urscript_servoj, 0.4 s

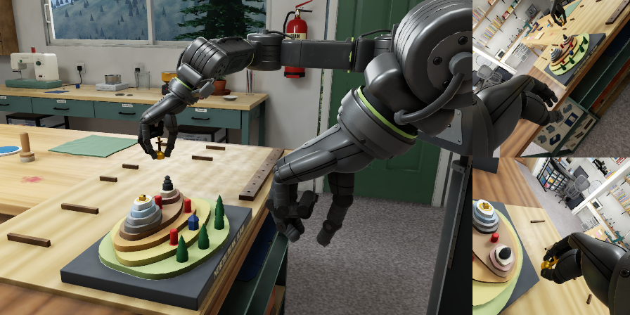R joints 92 30 -93 86 59 -69 63, 639 -108 146, 0 -1 -100, 100 -3 0, 13, tips 13 25 105, 21 49 106, 5 51 106, -8 34 51, -18 33 47. L joints 95 76 -89 101 105 -60 -22, 510 330 183, 0 0 -100, -72 70 0, 15, tips 13 -25 105, 20 -54 105, 6 -53 106, -8 -34 56, -18 -33 50. Torso joints 665. Base. Camera 663 649 366, -22 -93 -30, -97 23 1
servoj([1.6049, 0.5312, -1.6230, 1.4995, 1.0297, -1.2116, 1.1081]) # right
rq_move(215) # right
set_thumb([0.013, 0.025, 0.105]) # right
set_index([0.021, 0.049, 0.106]) # right
set_middle([0.005, 0.051, 0.106]) # right
set_ring([-0.008, 0.034, 0.051]) # right
set_little([-0.018, 0.033, 0.047]) # right
servoj([1.6538, 1.3286, -1.5537, 1.7630, 1.8352, -1.0551, -0.3837]) # left
rq_move(207) # left
set_thumb([0.013, -0.025, 0.105]) # left
set_index([0.020, -0.054, 0.105]) # left
set_middle([0.006, -0.053, 0.106]) # left
set_ring([-0.008, -0.034, 0.056]) # left
set_little([-0.018, -0.033, 0.050]) # left
set_torso([0.665])
set_base([0.000, 0.000, 0.0000])

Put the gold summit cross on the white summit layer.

servoj([1.6010, 0.2389, -1.6002, 1.2100, 1.0971, -1.1328, 0.9254]) # right
rq_move(255) # right
set_thumb([0.013, 0.031, 0.103]) # right
set_index([0.020, 0.046, 0.105]) # right
set_middle([0.005, 0.048, 0.105]) # right
servoj([1.6492, 1.3302, -1.5565, 1.7651, 1.8339, -1.0481, -0.3854]) # left
set_index([0.019, -0.053, 0.105]) # left
set_little([-0.018, -0.033, 0.049]) # left
set_torso([0.668])
set_base([0.000, 0.000, -0.0001])
